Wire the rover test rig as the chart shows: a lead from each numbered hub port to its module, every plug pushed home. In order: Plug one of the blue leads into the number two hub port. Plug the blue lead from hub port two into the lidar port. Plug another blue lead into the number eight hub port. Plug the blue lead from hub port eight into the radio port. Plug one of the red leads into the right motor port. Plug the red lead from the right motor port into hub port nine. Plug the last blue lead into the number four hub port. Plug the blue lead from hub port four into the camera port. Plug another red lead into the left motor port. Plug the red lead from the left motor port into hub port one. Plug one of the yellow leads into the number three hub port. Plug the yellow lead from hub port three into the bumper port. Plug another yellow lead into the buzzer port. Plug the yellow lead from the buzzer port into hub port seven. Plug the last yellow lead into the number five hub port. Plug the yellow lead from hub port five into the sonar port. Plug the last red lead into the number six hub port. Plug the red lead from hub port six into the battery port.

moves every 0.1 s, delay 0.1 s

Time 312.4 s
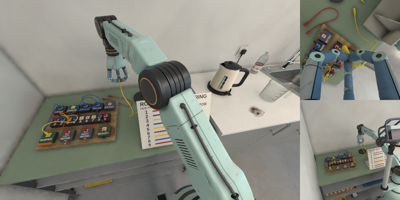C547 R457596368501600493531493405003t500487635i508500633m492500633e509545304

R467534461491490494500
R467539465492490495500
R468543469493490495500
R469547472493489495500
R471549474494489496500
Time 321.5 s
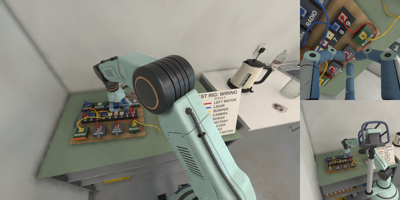C547 R459630353511599498533494406022t500481633i516509632m483509633e508538295

B500512500
B500507500
R501500500
hold
hold
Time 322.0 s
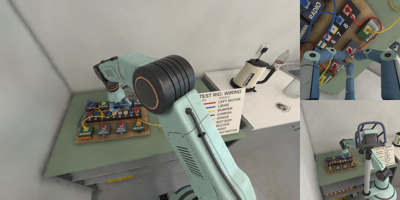C547 R459630354511599498533494406022t500481633i516509632m483509633e508538295

hold
hold
R522500511505504502500
R546499522510508504500
R556497524512510505500
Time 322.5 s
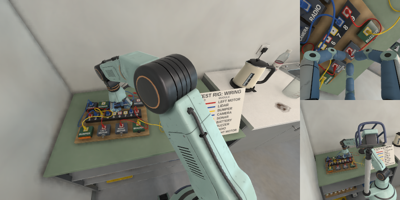C547 R466630357509600502529500404022t500481633i516509632m483509633e515533294

R554497523512510505500
R552498522513509505500
R552499522513509505500
R553498521513509505500
R550498519512508504500
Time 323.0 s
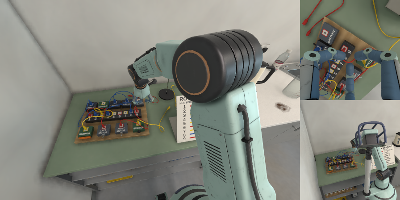C547 R495629371501597525509524403022t500481633i516509632m483509633e531523289

R532499511508505503500
R510500504
R499500501501501499500
R499500500
hold
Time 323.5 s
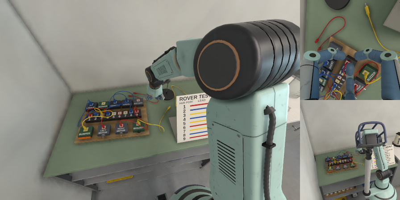C547 R506629375499594534502534406022t500481633i516509632m483509633e535521288

hold
hold
R507515506502508499500
R515530512504517497500
R517534514504520496500
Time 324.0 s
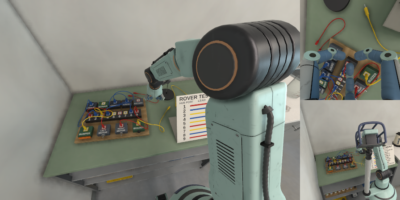C547 R508631377502594535497535406022t500481633i516509632m483509633e534522290

R518534512505520497500
R519533510506520497500
R520532507507520497500
R520530505508519497500
R520527501508519497500
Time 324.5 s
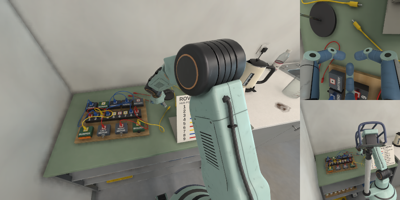C547 R518650382521590539465544417022t500481633i516509632m483509633e529532301

R520523494508520497500
R519518490509518498500
R512510493506512499500
R504503497
hold
